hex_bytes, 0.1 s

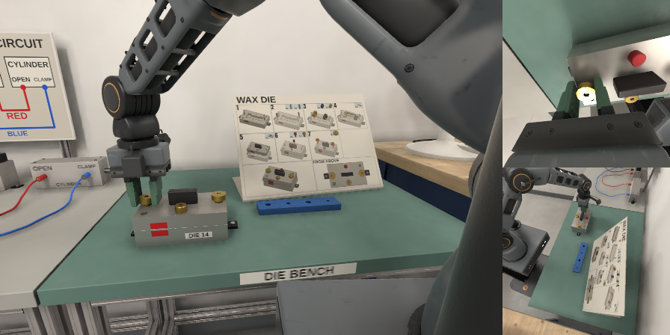R -207 197 443, 0 100 0, 100 0 9, 27. Base. Camera 276, 0 30 95, 100 1 0

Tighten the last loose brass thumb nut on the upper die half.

8008008008027FFA72FFE800800800
